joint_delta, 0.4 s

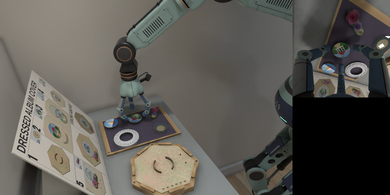R joints -2 54 65 -1 53 -106, 624 22 46, 1 0 -100, -31 95 0, 67, tips 0 -41 146, 36 20 146, -36 21 146. Torso joints 282. Base. Camera 481 736 539, 11 -85 -51, -99 -7 -9

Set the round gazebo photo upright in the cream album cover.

R500516497500486500484t500509499i489494498m510494498 B500500500
